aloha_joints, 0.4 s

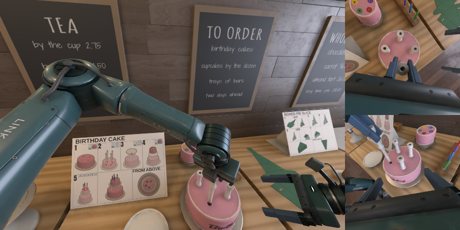R joints 5 47 9 120 -87 81 -41, 406 -232 201, 31 75 -58, 92 -38 -1, 110. L joints 120 8 -109 110 -93 59 77, 412 -72 241, 39 -20 -90, -47 -88 -1, 25. Torso joints 392. Base. Camera 120 17 575, 90 17 -40, 19 -98 0
[2.089, 0.134, -1.911, 1.916, -1.627, 1.028, 1.336, 0.23, 0.082, 0.812, 0.159, 2.098, -1.511, 1.414, -0.710, 1.00, 0.392, 0.000, 0.000, 0.000]

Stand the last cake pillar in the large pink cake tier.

[2.071, 0.125, -1.925, 1.913, -1.652, 1.018, 1.347, 0.00, 0.082, 0.812, 0.159, 2.097, -1.510, 1.414, -0.711, 1.00, 0.392, 0.000, 0.000, 0.000]
